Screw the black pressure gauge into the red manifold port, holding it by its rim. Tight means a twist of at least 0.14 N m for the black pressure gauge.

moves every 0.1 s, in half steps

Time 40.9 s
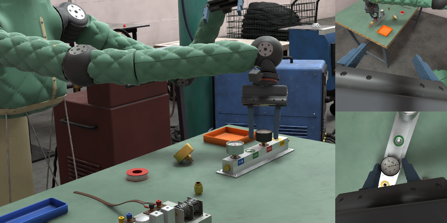C514 R557600589491593463403500524050e438555639 L547536739483549414407521530110e511602856

R495496502500490500500
R496496500501480498500
R496498498501464498500
R498498499500448500500
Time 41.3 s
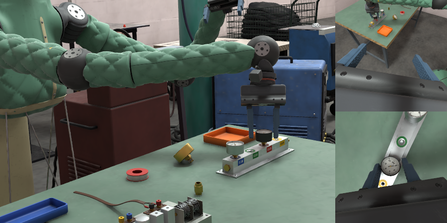C514 R558600589497593462400500508050e434558634 L547536739483549414407521530110e511602856

R498498499500436500500e476526476
R500496500501428498500
R499498502503426499500
R499496502500426500500
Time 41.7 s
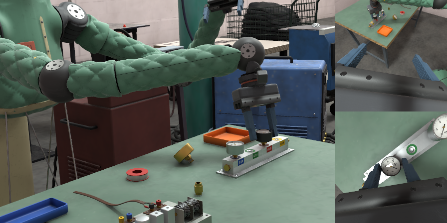C514 R558600589516593466410500457050e423563623 L547536739483549414407521530110e511602856

R497496501500428500500
R497496501503426499500
R497496501503424499500
R498498499501426498500
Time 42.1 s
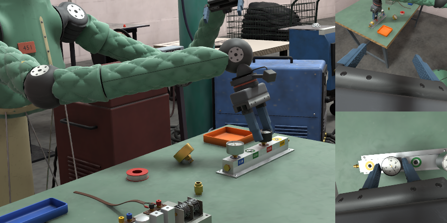C514 R558600589531593480447499415050e416565616 L547536739483549414407521530110e511602856

R499496502501428498500
R497496501500426500500e516502514
R497496503500426500500
R497498503501426498500
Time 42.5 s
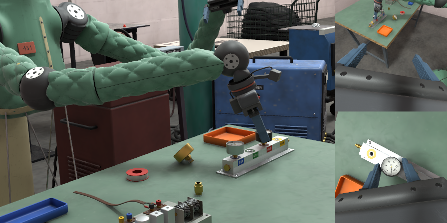C514 R559600590537593500500500400050e414566615 L547536739483549414407521530110e511602856

R496494500501426498500
R495496502500426500500
R496496505500432500500
R493496506500440500500
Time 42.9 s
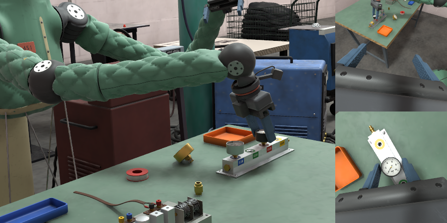C514 R559600590532593519552500415050e420561620 L547536739483549415407521530110e511602856

R492494503500456500500
R492496503500472500483
R494498504500486500500
hold
